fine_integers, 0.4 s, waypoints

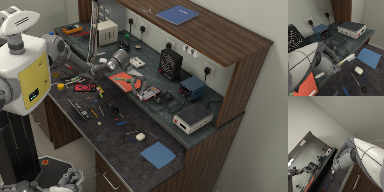R 452 -255 250, 0 100 0, 100 0 0, 0, tips 19 45 122, 20 58 123, 7 47 74, -11 45 66. L 529 359 251, 11 -34 -93, -84 -53 9, 6, tips 17 -38 134, 25 -61 135, 7 -60 135, -12 -60 131. Base. Camera 866 -952 1341, -17 75 -63, 95 29 9
45168,-25508,24986,-12134,-12054,-12085,0,1878,4493,12163,1974,5802,12346,669,4701,7387,-1060,4475,6583,52945,35907,25056,25187,-13597,3911,596,1657,-3843,13393,2506,-6092,13543,693,-6025,13503,-1167,-5972,13067,0,0,0

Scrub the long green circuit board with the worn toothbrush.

45187,-25552,24966,-12127,-12045,-12089,0,1873,4724,12070,2013,5650,12271,663,4705,7381,-1059,4484,6585,55917,23923,25259,23636,-14707,4735,0,1154,-6031,12608,2341,-4853,13067,562,-5234,13136,-1149,-5865,13047,-1,-2,1
